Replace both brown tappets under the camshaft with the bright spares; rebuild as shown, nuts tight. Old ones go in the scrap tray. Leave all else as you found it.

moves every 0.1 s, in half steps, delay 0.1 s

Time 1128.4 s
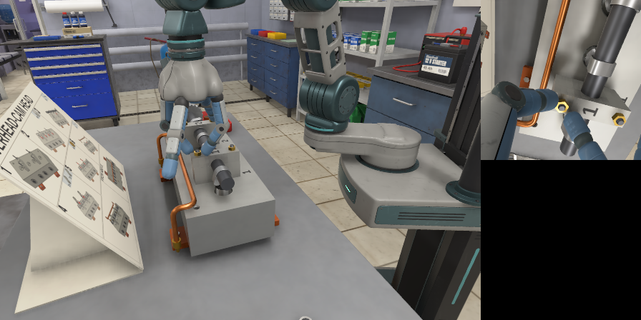C528 R478560378500600500598500481015t500483657i624500638m500518657r376500638e534493422

R500500500500466500500t500505500m500495500
Rt500505500m500495500
Rt500503498m500494497
Rt500504497i498500502m500492495r502500502
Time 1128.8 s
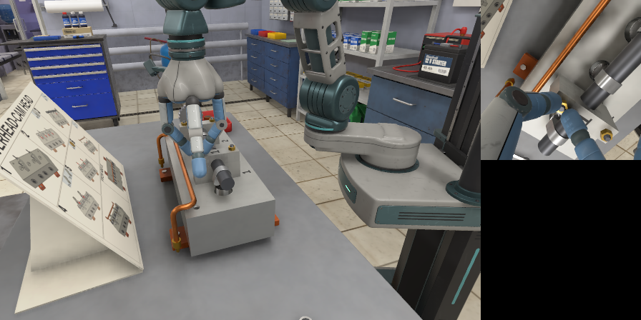C528 R478560378500600500598500518006t500488658i624500638m500513658r376500638e534494423

R500502500500518500500t500507497i496500503m500490495
R500504500500564500500i496500504r503500502
R500506500500604500500t500504499i496500503r502500502
R500508498500622498500i497500503m500494498r502500502
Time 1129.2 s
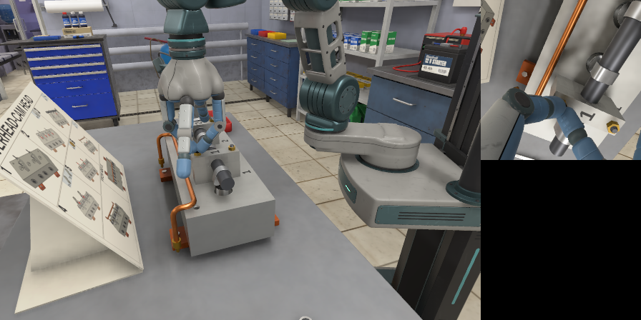C528 R478559378499600500599501488000t500493656i620500641m500507655r378500640e535493423

R500508498500624498500t500503498i497500502m500493497r504500504e498502498
R500508498500624498500t500504498i497500502m500492496r503500502
R500508500500624498500t500505497m500491495r501500501
R500508500500624498500
